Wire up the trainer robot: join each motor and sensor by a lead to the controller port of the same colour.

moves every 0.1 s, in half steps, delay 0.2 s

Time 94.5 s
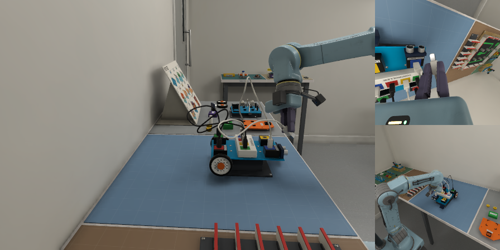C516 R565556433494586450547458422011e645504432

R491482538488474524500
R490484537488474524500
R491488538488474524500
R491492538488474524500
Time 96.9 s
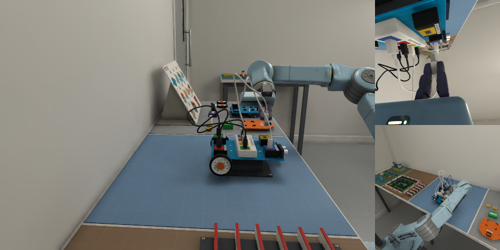C516 R558556459493556417600500492011e641536483

R500526503
R499526501499500501500
R500522500
R501514501
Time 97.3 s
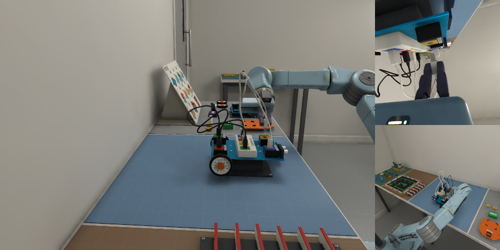C516 R558561459494555417600500492011e642538485

R500510500
R500510500
R500512500
R500516500
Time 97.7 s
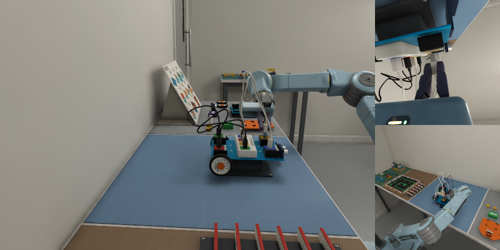C516 R558565459493555417600501492011e642539486

R500518500
R500520497
R498520496
R500522494
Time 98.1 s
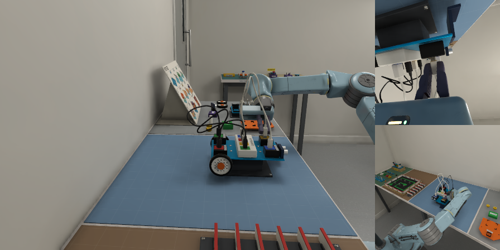C516 R558568459493554416600501492011e643540487

R500522494
R500516494
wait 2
R500508497
R500498500
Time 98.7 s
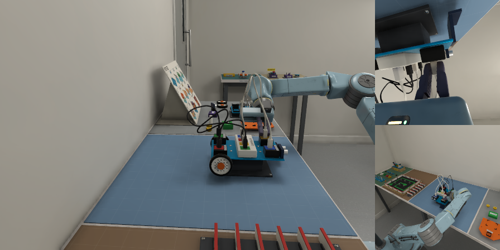C516 R558569459492554416600502492011e643541488

hold
R500496500
hold
hold
R503498500499500499510
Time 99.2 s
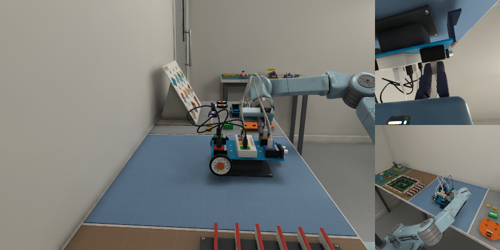C516 R558569459493555417600501492011e643541487

R504500501499500499505
hold
hold
hold
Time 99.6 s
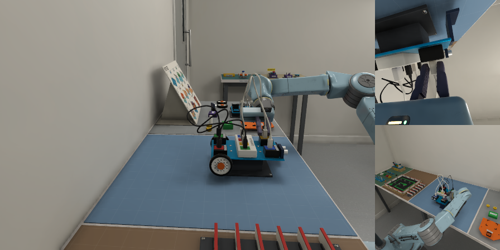C516 R559569459493554416600500492016e643541487

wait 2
R502486510
R503466523
R502444530
R502428532499500501529
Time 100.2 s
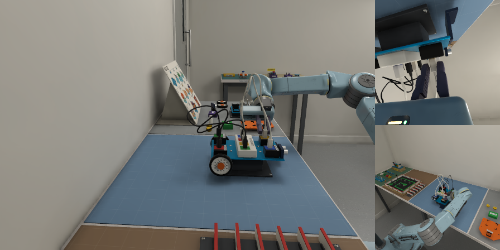C516 R559565462493554416600500492016e643540487

R502420527
R503426520
R500442514
R500460511
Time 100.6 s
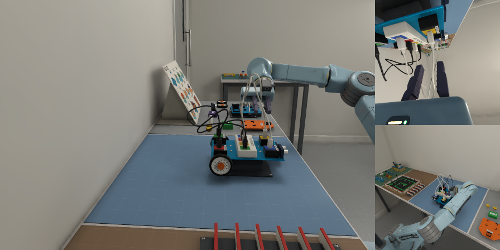C516 R560551467493554416600501492035e641539486

R499480504
hold
hold
hold
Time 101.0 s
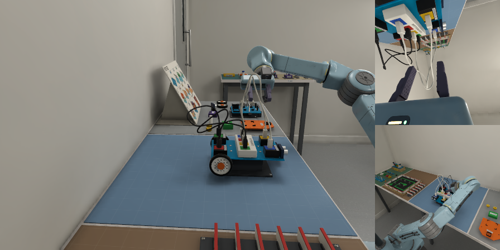C516 R560544469493554416600501492045e637538484

hold
hold
hold
hold
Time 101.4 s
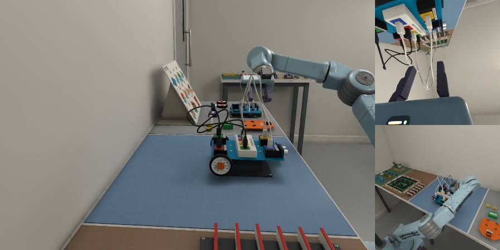C516 R560544469493554416600501492045e637538484

hold
hold
hold
hold
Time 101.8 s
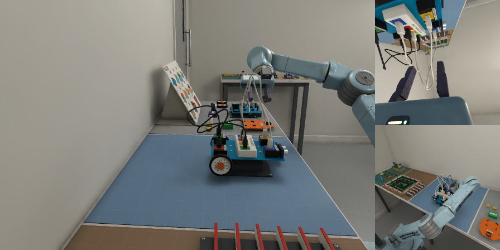C516 R560544469493554416600501492045e637538484

done
